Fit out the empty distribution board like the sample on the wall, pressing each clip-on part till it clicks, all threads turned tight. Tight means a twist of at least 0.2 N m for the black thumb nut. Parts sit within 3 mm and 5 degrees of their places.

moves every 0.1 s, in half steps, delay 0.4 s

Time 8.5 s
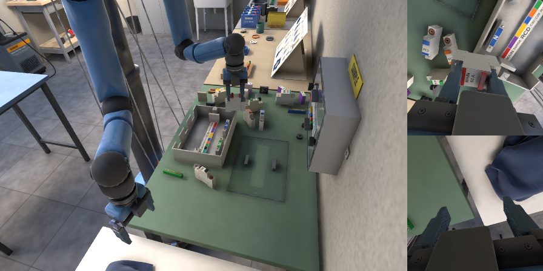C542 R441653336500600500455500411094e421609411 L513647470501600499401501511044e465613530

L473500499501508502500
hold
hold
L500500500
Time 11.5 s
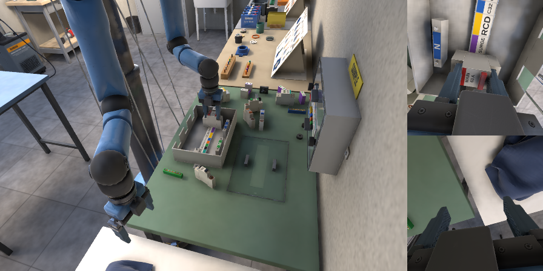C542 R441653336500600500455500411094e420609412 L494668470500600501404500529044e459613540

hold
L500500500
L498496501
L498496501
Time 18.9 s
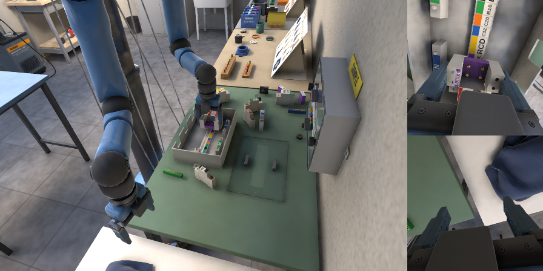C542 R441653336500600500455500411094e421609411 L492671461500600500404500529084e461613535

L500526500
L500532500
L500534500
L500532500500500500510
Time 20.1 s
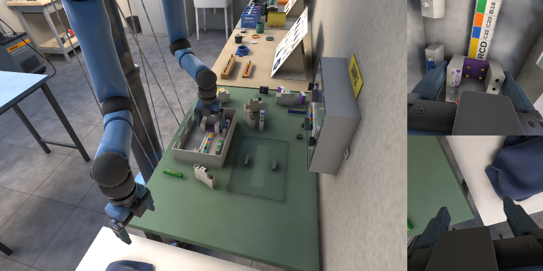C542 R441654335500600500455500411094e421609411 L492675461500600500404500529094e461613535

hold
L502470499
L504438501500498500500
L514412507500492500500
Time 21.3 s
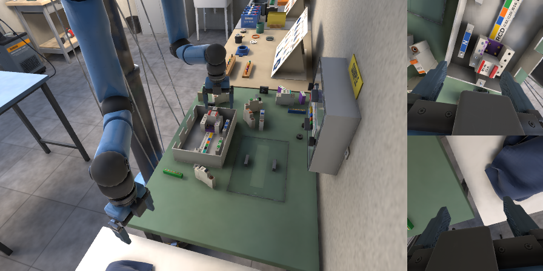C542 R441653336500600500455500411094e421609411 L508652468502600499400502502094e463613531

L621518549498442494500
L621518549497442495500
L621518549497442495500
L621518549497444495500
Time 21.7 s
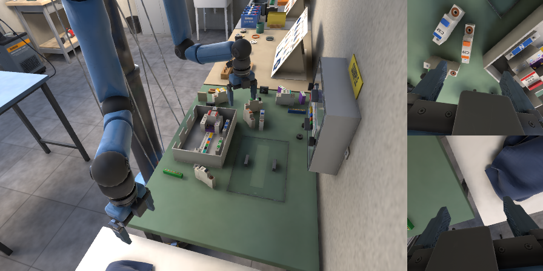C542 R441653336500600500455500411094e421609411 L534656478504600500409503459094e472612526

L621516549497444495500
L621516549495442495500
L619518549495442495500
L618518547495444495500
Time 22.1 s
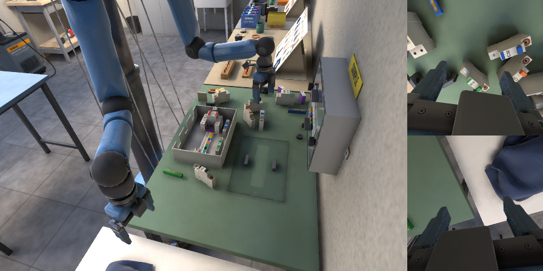C542 R441653336500600500455500411094e421609411 L560660489507600500434504425094e486609523

L611516545495446495466
L588510537497458495500
L561508525497470497500
L531504515499484498500
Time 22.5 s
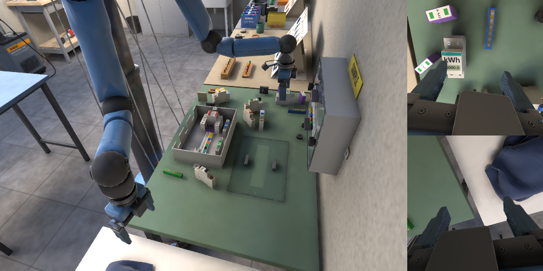C542 R441653336500600500455500411094e421609411 L586664499509600499471502404094e506601521

hold
L500498500499500498500
hold
hold
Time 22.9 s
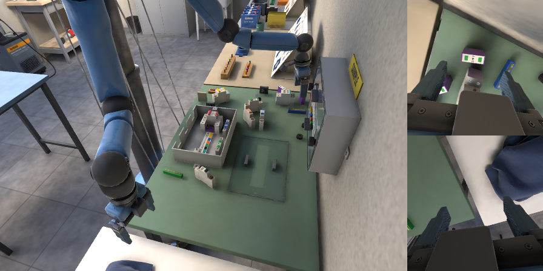C542 R441653336500600500455500411094e421609411 L603666506511599499499499400084e519592522

hold
L513516503500500492500
L525530502502500485500
L523534502502500485500
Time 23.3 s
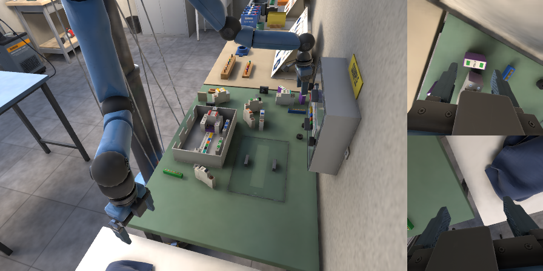C542 R441653336500600500455500411094e420609411 L603666506512599499499499400060e519592522

L516532500499500490472
L506520500
L502504501499500498500
hold
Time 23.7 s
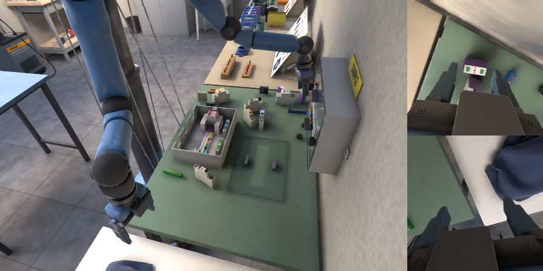C542 R441653336500600500455500411094e421609411 L607670506519598500499500400060e520591521

hold
hold
L500496500
L500474500
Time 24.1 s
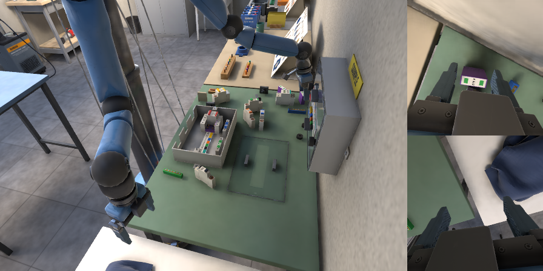C542 R441653336500600500455500411094e421609411 L608674506522597500499500400052e521591521

L498446499
L488416495502506499500
L470402489502514501500
L438416477503528505500
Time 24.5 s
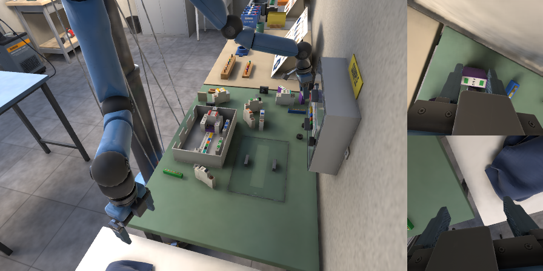C542 R441653336500600500455500411094e421609411 L608673506522597500499500400043e520592522

L410442464504540507500
L394470458504548507500
L386492454502552508500
L384502454502554508500
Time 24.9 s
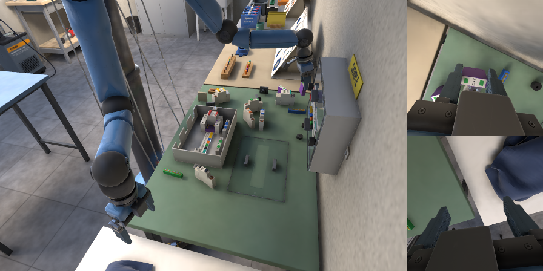C542 R441653336500600500455500411094e421609411 L604655504522598499492501400043e511598522

L384502454502554508500
L384502454502554506500
L382502455500554506500
L382502453499554504500
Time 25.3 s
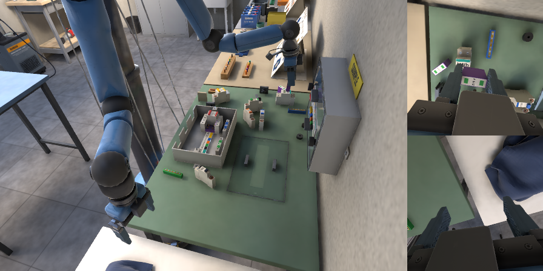C542 R441653336500600500455500411094e420609411 L580649495516599495457502410043e494607523

L384502452497554505500
L384502454497554503500
L384500454497554503500
L384500454497554503500
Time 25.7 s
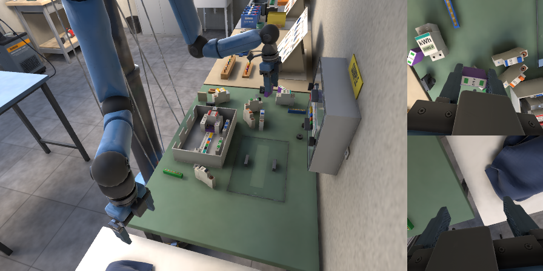C542 R441653336500600500455500411094e421609411 L555649485510599490425501434043e478611525

L384502454494554502500
L387502456492552502500
L389500457492550502500
L398502459494548500500
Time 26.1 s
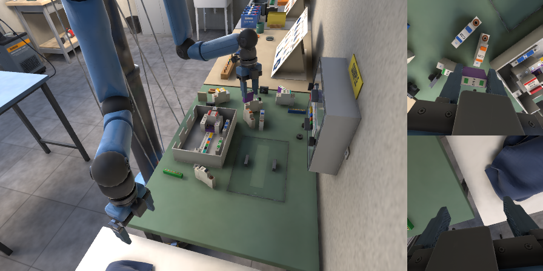C542 R441653336500600500455500411094e421609411 L530649475504599486405499469043e465613531

L409506462494544500500
L428510471494534500500
L449512480494522502500
L472508489496512501500
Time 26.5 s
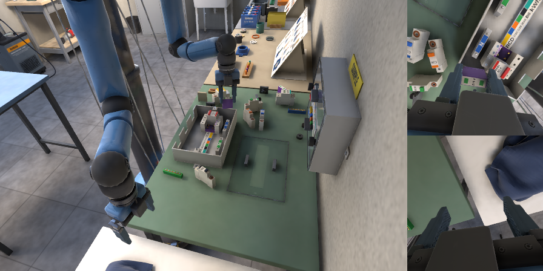C542 R441653336500600500455500411094e421609411 L506649466498598482400499506043e459613538

hold
hold
hold
L500514500498500494500
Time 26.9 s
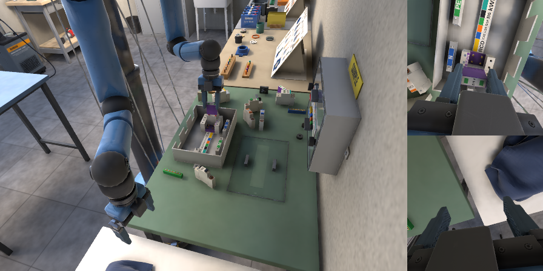C542 R441653336500600500455500411094e421609411 L492651461494598479404500528043e458613541

L498528501496500491500
L496534501495500489500
L498532501497500490500
L498524501498500494500
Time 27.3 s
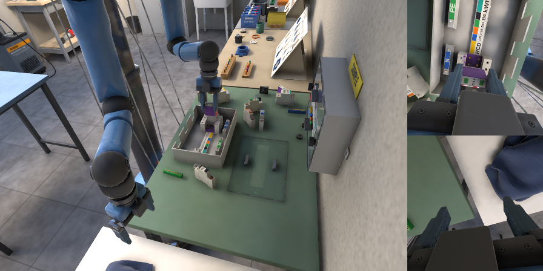C542 R441653336500600500455500411094e421609411 L492652460495597478404502529043e457612542

L498514501
L494508502
L492504502
L497504503502500506500
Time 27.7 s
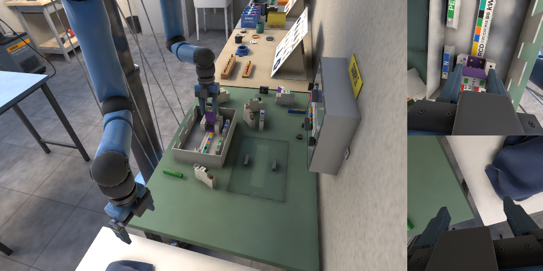C542 R441653336500600500455500411094e421609411 L491659460501597476405509529043e456612546

L501510502503500512500
L505522503504500514500
L505530503505500511500
L503528503
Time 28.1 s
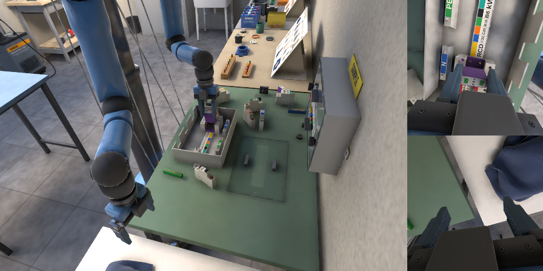C542 R441653336500600500455500411094e421609411 L491660461501597476405508529043e456612547

L501526502501500502500
L501528502
L501534502
L501536502
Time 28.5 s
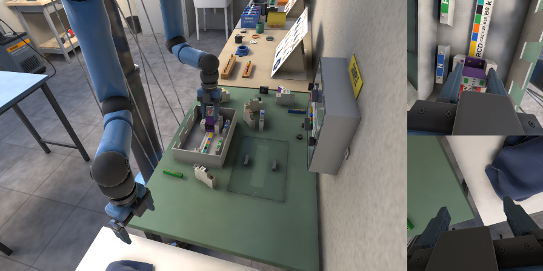C542 R441653336500600500455500411094e421609411 L492665461494597478404500529043e456612543

L501534502
L501534502
hold
L501534504
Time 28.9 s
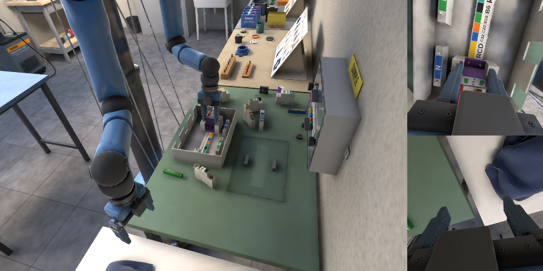C542 R441653336500600500455500411094e420609412 L492667461493597478404500529043e456612543

hold
hold
hold
L501518504500500500513
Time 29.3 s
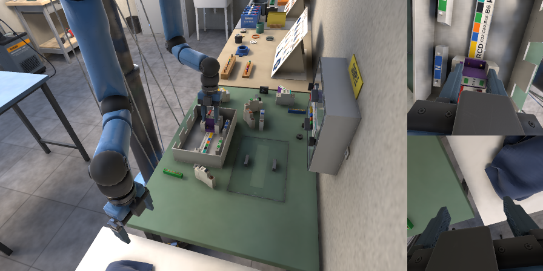C542 R441653336500600500455500411094e420609412 L492667461494597478404500529043e457612543

L501504504
L501500502
hold
L501496502500500500500
hold
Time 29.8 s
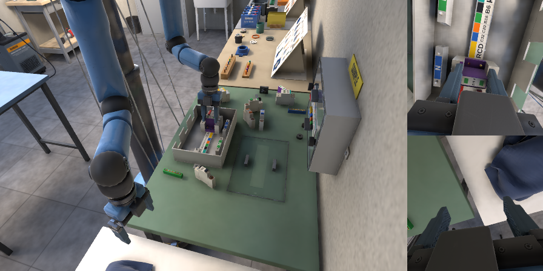C542 R441654336500600500455500411094e420609411 L492667461493597478404500529043e456613543

L498496501
L500492500
L500474500
L502456501500498500504
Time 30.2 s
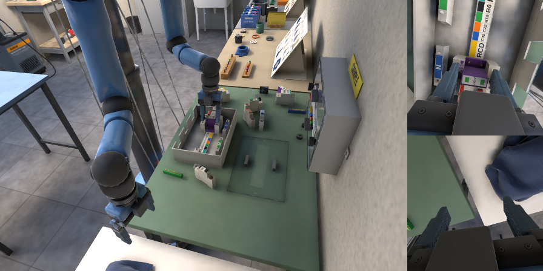C542 R441653336500600500455500411094e421609411 L492667461493597478404500529056e456612543

L512460507502492501500
L527474518503482505500
L553486536506464507500
L576496552508446508500
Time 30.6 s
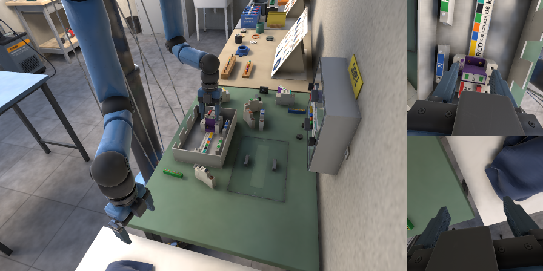C542 R441653336500600500455500411094e420609411 L492662461494597478404500529056e456612543

L593502562511434510500
L603502568511428511500
L606502571511426511500
L606502571513426509500
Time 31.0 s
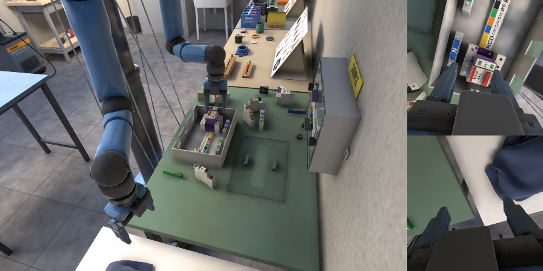C542 R441653336500600500455500411094e420609411 L503658468494598480400495503060e456613541

L606500571512426507500
L606500571512424505500
L606502571512424505500
L606502571512426505500
